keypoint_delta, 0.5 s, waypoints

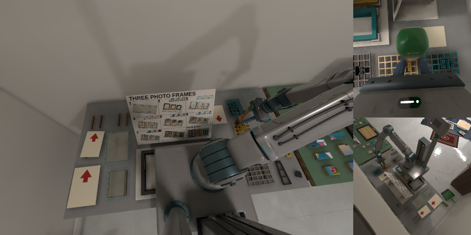R 370 715 376, -52 85 -1, -11 -5 99, 35. Base. Head -6 62. Camera 796, 0 88 47, 100 0 0

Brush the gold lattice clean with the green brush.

R505491451499500511501500491 B500500500
